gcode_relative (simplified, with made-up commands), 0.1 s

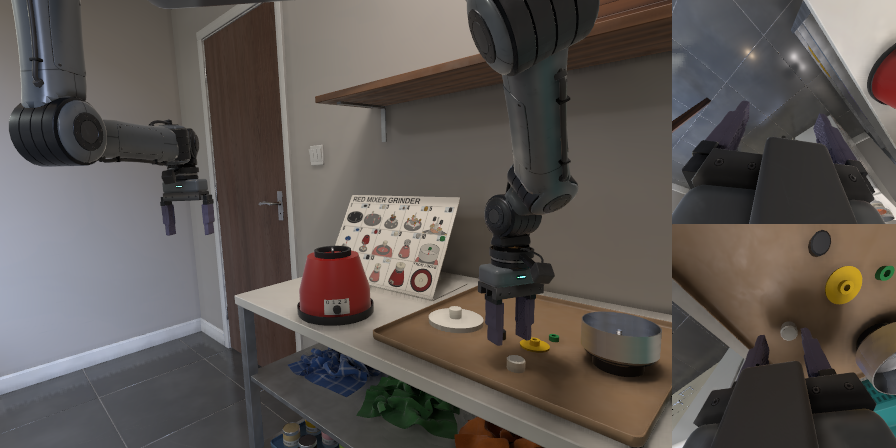R 105 -435 66, 0 1 -100, 32 -95 -1, 48. L 380 233 230, 0 0 -100, -15 -99 0, 94. Base. Camera -559 -178 365, 99 5 -14, 5 -100 -5

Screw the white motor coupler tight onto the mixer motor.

T1 G91 G1 X-1.6 Y-1.3 Z-1.5 A0.0 B0.0 C0.6 S48.0
